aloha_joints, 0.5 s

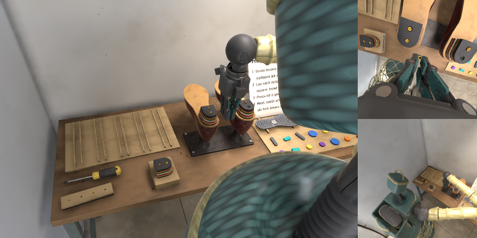R joints 112 63 77 131 -78 -89 -105, 541 -243 245, 0 0 -100, -14 -99 0, 8. Torso joints 640. Base. Camera 2 204 822, 66 -32 -67, -41 -91 3
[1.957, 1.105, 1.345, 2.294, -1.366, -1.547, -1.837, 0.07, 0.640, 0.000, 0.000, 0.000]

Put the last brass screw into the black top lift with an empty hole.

[1.968, 1.287, 1.340, 2.254, -1.386, -1.626, -2.045, 0.05, 0.640, 0.000, 0.000, 0.000]
